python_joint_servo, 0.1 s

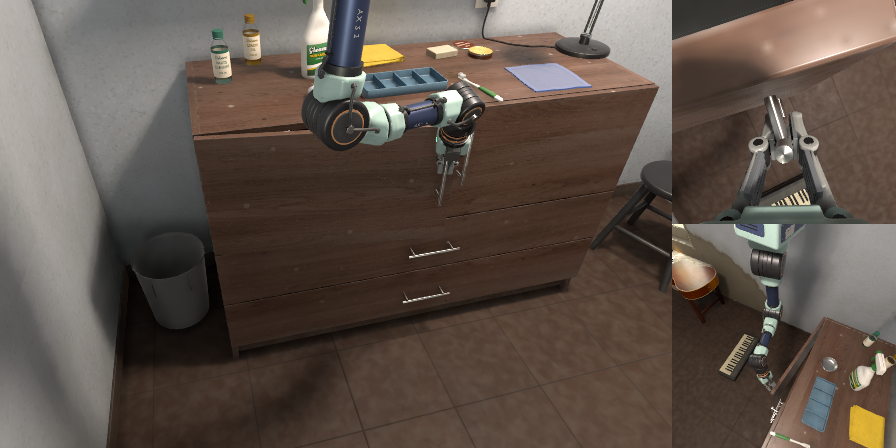R joints -107 -16 106 20 -75 -57, -161 263 741, -39 14 -91, 32 95 1, 12. Torso joints 301. Base. Camera 817 -235 1392, -77 17 -62, 21 98 1
arm.servo_j([-1.865, -0.283, 1.842, 0.353, -1.311, -1.002])
arm.gripper.move(0.012)
torso.move(0.301)
base.move(0.000, 0.000, 0.000)

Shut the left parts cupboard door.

arm.servo_j([-1.989, -0.219, 1.787, 0.347, -1.298, -0.946])
arm.gripper.move(0.000)
